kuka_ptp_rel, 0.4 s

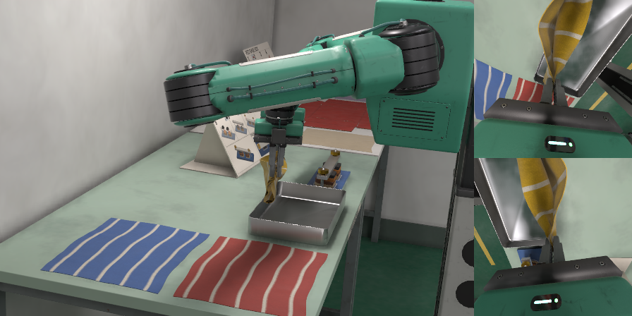R joints 69 50 -89 136 -111 89 -8, 375 -175 141, 1 0 -100, 100 7 1, 4. L joints 77 21 -97 128 -107 88 -149, 347 14 145, -1 0 -100, -97 -22 1, 5. Torso joints 701. Base. Camera 57 1608 614, 23 -94 -26, -97 -25 6

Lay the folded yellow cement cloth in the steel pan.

R: PTP_REL {A1 -1.54, A2 0.68, A3 -0.30, A4 3.04, A5 -1.83, A6 0.76, A7 7.59}
R: GRIP(3.4)
L: PTP_REL {A1 0.18, A2 0.14, A3 -0.59, A4 0.42, A5 -0.13, A6 -0.40, A7 -5.29}
L: GRIP(4.2)
